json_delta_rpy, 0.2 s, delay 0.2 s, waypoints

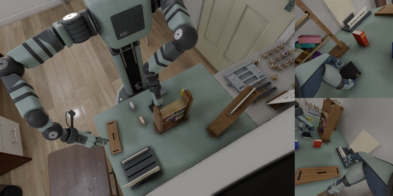R 441 -357 141, -17 25 -95, 81 58 1, 81, tips 13 -10 104, 20 87 105, 5 82 106, -8 34 55. L 384 -32 13, -2 -18 -98, -100 1 2, 25, tips 12 -12 105, 12 -60 105, 6 -38 52, -8 -36 47. Base. Camera 748 -182 891, -44 14 -89, 46 88 -9

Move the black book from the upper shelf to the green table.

{"right": {"position": {"x": 0.0, "y": -0.1, "z": 0.1}, "grip": 0.93, "thumb": {"thumb_x": 0.1, "thumb_y": 5.2, "thumb_z": 0.7}, "index": {"index_x": 0.4, "index_y": -4.0, "index_z": 0.0}, "middle": {"middle_x": 0.4, "middle_y": -0.4, "middle_z": -0.5}, "ring": {"ring_x": 0.0, "ring_y": 0.1, "ring_z": -0.7}}, "left": {"position": {"x": 0.0, "y": 0.0, "z": -0.1}, "grip": 0.13, "thumb": {"thumb_x": 0.1, "thumb_y": -3.0, "thumb_z": 0.0}, "index": {"index_x": 0.0, "index_y": 4.0, "index_z": 0.0}, "middle": {"middle_x": 0.0, "middle_y": 0.9, "middle_z": 0.8}, "ring": {"ring_x": 0.0, "ring_y": 0.4, "ring_z": 0.3}}, "base": {"forward": -0.1, "left": -0.6, "turn_left": 0.0}}
